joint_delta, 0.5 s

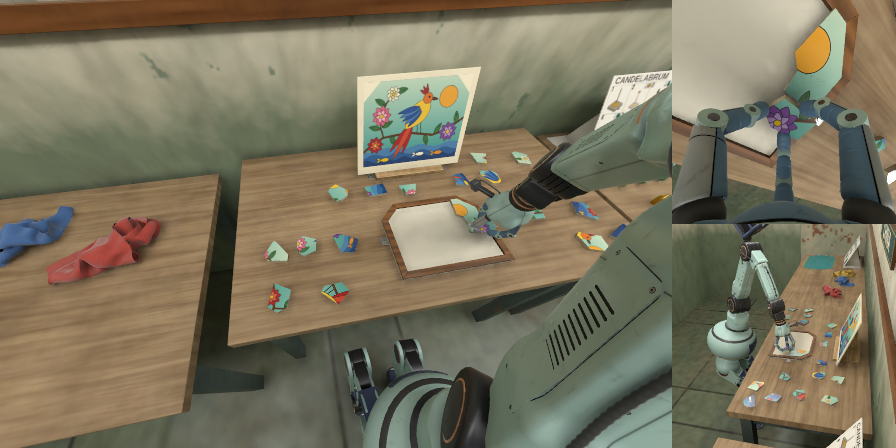R joints 40 7 122 22 33 25, 332 -257 42, 21 -6 -98, 13 -99 9, 38, tips 0 -27 145, 25 14 145, -22 13 145. Torso joints 172. Base. Head -10 55. Camera 50 197 561, 57 -10 -82, -17 -98 0

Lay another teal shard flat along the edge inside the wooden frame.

R499508518530469475485t500518491i472486485m526488486 B500500500 E500500
